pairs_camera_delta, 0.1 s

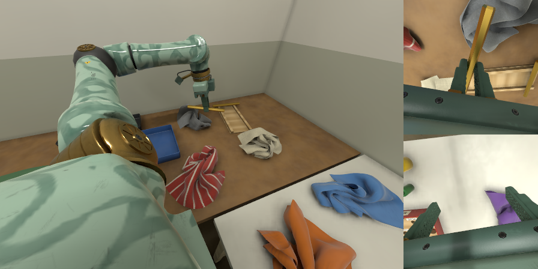R 309 391 -88, 0 74 67, -47 -60 65, 110. L 20 -114 572, 17 75 64, 18 -66 72, 14. Base. Head 62 42. Camera 413, 0 -74 -67

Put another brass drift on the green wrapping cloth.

R: position x=+0 y=+0 z=+0 | L: position x=-36 y=+24 z=-27 rotation rx=-0.7 ry=+4.2 rz=+3.3 grip=-5 | base forward=+0 left=+0 turn_left=+0.0 | head pan=-0.1 tilt=+0.0
